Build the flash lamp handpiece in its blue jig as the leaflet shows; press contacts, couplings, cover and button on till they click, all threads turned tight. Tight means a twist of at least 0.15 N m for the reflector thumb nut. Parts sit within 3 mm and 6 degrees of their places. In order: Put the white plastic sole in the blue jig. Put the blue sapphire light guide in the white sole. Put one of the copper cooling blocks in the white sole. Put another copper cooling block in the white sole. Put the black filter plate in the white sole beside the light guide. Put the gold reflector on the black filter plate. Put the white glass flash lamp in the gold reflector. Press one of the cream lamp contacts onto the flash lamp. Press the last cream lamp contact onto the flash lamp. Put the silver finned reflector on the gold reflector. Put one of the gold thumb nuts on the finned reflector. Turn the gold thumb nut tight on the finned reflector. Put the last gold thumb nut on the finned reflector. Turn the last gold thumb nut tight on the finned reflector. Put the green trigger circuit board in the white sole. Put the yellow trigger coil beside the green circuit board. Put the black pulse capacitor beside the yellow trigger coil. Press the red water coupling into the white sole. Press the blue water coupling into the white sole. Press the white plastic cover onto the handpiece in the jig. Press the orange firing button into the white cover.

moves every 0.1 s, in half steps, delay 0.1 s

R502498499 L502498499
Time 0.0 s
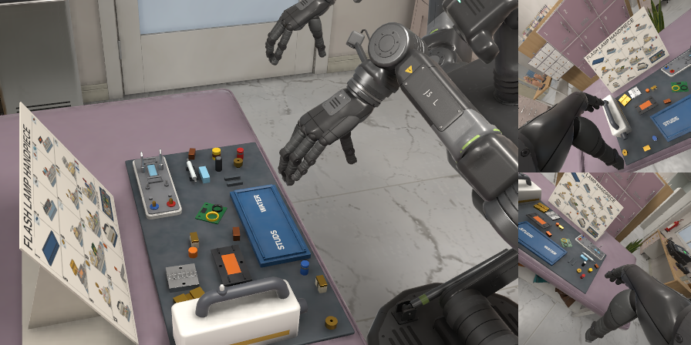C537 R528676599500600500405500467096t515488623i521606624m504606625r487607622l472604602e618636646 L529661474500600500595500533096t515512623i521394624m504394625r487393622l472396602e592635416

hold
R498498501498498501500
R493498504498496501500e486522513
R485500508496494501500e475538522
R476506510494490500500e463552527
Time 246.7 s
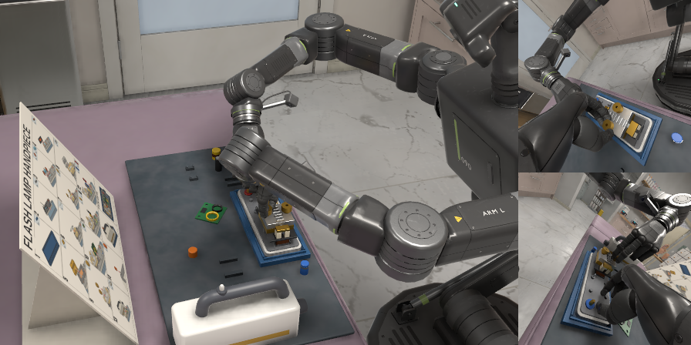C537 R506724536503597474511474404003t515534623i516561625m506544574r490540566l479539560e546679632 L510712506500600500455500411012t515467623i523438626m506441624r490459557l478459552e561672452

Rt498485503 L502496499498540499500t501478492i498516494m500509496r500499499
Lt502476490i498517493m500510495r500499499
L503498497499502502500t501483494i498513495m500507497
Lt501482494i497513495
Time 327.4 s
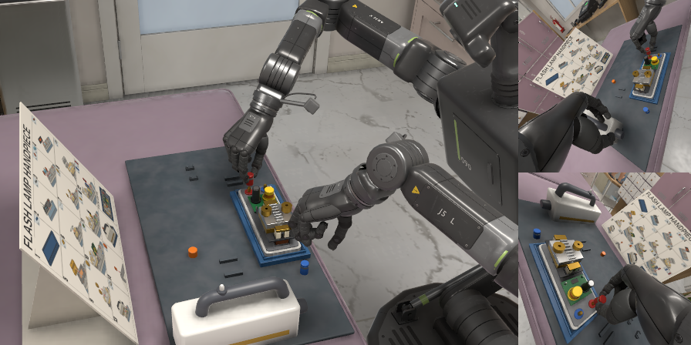C537 R501716537500600498434498425004t515532624i516557626m507545563r490543556l478541551e546658630 L532692462500600499593499464025t515473624i524433625m506433625r490460566l478461559e607657396

R502510501
R502510501
R502508501e495498495
R502506499e497494495
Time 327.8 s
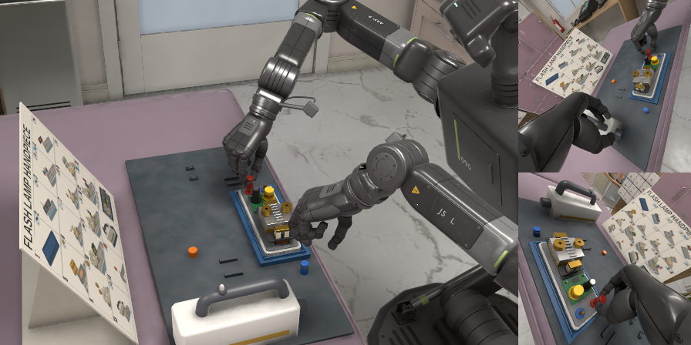C537 R501719537500600498434498425004t515532624i516557626m507545563r490543556l478541551e546659630 L532692462500600499593499464025t515473624i524433625m506433625r490460566l478461559e607657396

hold
hold
hold
hold
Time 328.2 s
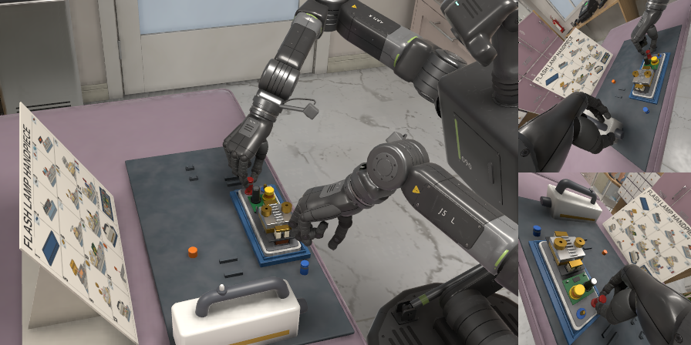C537 R501719537500600498434498425004t515532624i516557626m507545563r490543556l478541551e546658629 L532692462500600499593499464025t515473624i524433625m506433625r490460566l478461559e607657396

R502506501
R502514501
R502518501
R502520501
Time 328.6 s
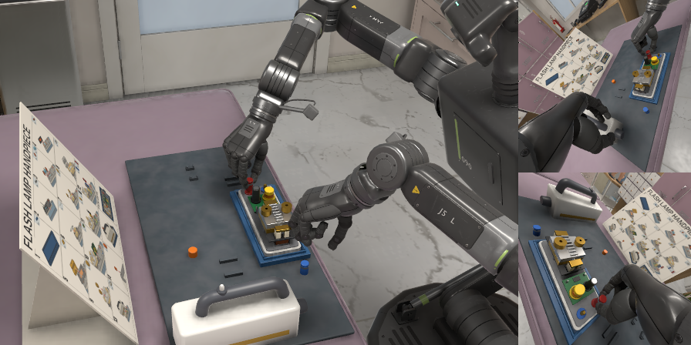C537 R501720537500600498434498425004t515532624i516557626m507545563r490543556l478541551e545659629 L532692462500600499593499464025t515473624i524433625m506433625r490460566l478461559e607657397

R502520501
R501522502
hold
R502512501
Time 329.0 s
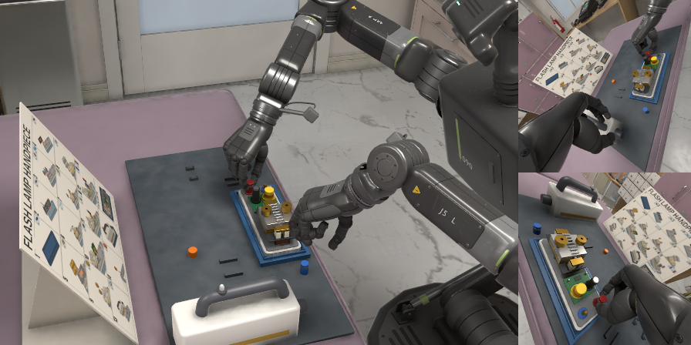C537 R501722537499600497434498425004t515531624i516556625m507545563r490543556l478541551e545659629 L532692462500600499593499464025t515473624i524433625m506433625r490460566l478461559e607657397

R504502501
R504494501
R502494501
hold
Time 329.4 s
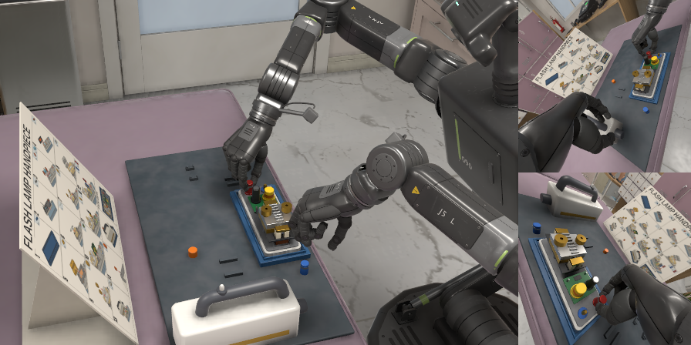C537 R501721537500600498434498425004t515531624i516556626m507545563r490543556l478541551e545659629 L531692462501600499593499464025t515473624i524433625m506433625r490460566l478461559e607657397

hold
hold
hold
Rt502509498i502491497 L510482478
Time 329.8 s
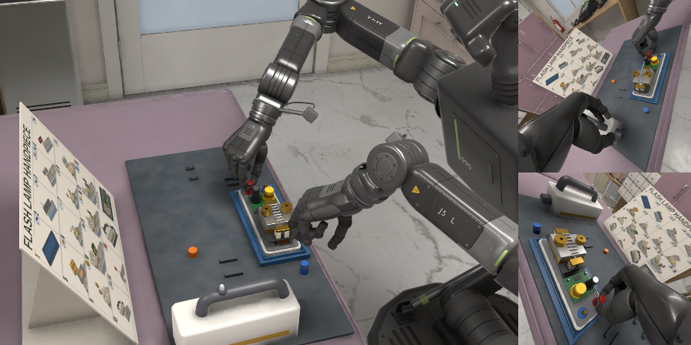C537 R501721537500600498434498425004t515531624i516556626m507545563r490543556l478541551e545659629 L532692462500600499593499464025t515473624i524433625m506433625r490460566l478461559e607657396

Rt500499500i500499500 L516470459
Ri500501500 L520486452
Rt500499500i500502500 L518516459
R504496501t500498500 L511524476
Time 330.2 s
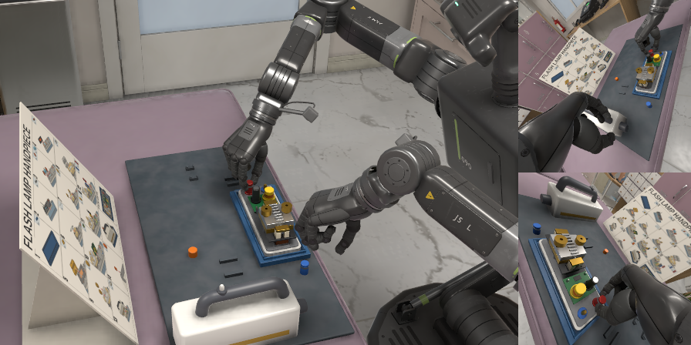C537 R501721537500600498434498425007t515529624i516558626m507545563r490543556l478541551e545659629 L535690454500600499593500464025t515473624i524433625m506433625r490460566l478461559e614658393

R504490501t500498500i500502500
R504460501t500492500i499512499m500498503r500499502l500500502 L502500501
R508432492t500488500i498518498m500498504r500498506l500499503 L502498501
R524424459t500491500i499514499m499499508r500499505l501498506e488458470
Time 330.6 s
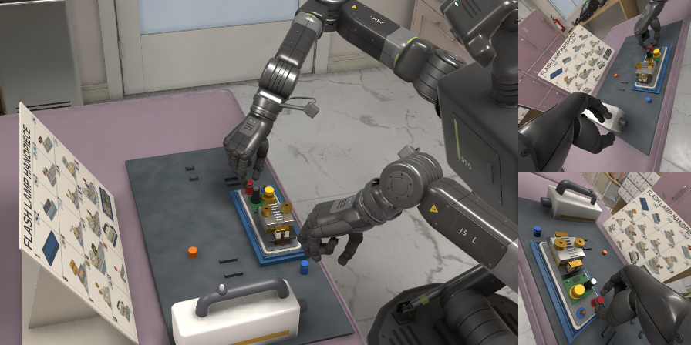C537 R502714537500600498434498425019t515522624i515568625m507543566r490542558l478541553e546658630 L535692453500600499593499463025t515473624i524433625m506433625r490460566l478461559e615659393

R543436421t501496500i500506500r500499503e470444444
R557456391502500499500t500501500m500501506r500500502l500500503e455440415
R563470378t500501500r500500502l500500502e452442397
R566490373502500501500r500500502
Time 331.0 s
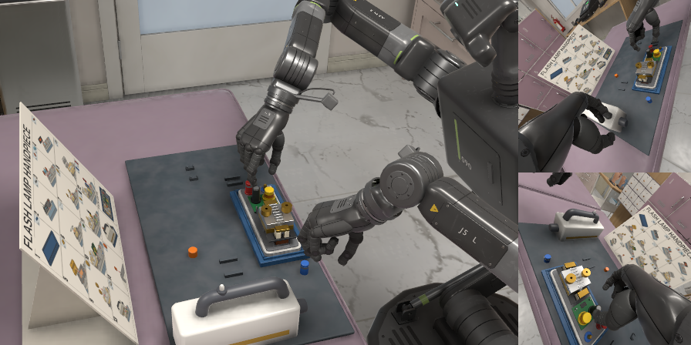C537 R512705518500600499434499425025t515519624i515575625m506544573r490541563l478539557e539646615 L535692453500600499593499464025t515473624i524433625m506433625r490460566l478461559e615660393

R567500371m500500501r500500502l501500502
R568518376502500501500r500500502e461472365
R563532385e469486365
R550552410r500499501e475506389
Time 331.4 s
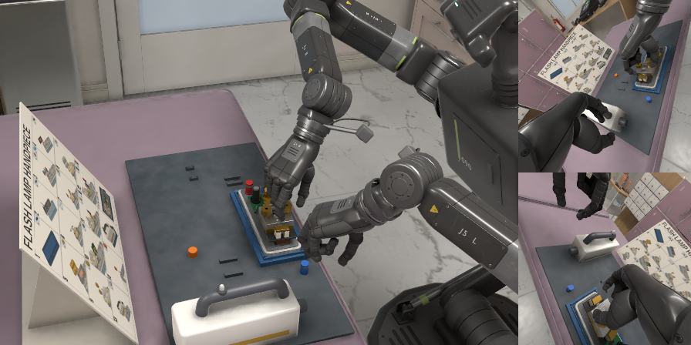C537 R523707496500600500434500425025t515519624i515575625m507544574r490541565l479539559e533641595 L535692453500600499593499464025t515473624i524433625m506433625r490460566l478461559e615660393

R533568441r500499501e477528419
R515570475e480536453
R506558493
R501536502
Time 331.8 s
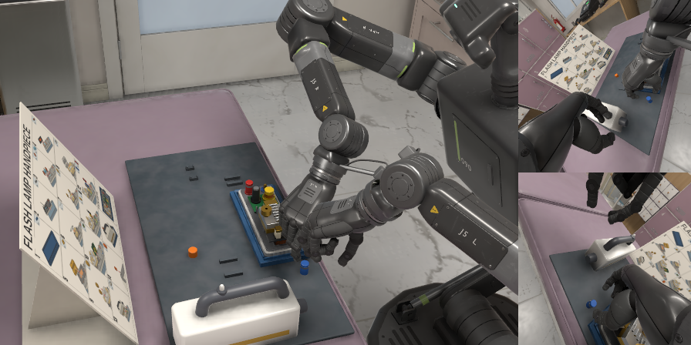C537 R529722485500600500434500425025t515519624i515575625m506544574r490540566l479539559e528646576 L535692453501600500593499464025t515473624i524433625m506433625r490460566l478461559e615660393

R499510502
hold
hold
hold
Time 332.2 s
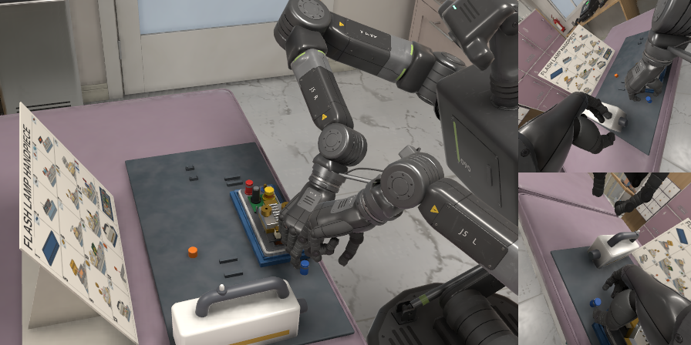C537 R529723485500600500434500425025t515519624i515575625m506544574r490540566l479539559e527647576 L535692453500600499593500464025t515473624i524433625m506433625r490460566l478461559e615660393

hold
hold
R499498504 L501496504
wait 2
R501498502
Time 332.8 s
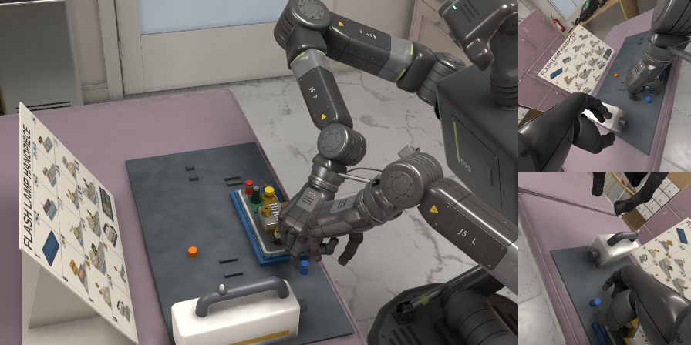C537 R529723485500600500434500425025t515519624i515575625m506544574r490540566l479539559e527647577 L535692453500600500593500464025t515473624i524433625m506433625r490460566l478461559e615660393

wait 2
R501506504500498500500t500505500i500496500
R501516504
R501526504i500496500
R501528502t500504500i500496500
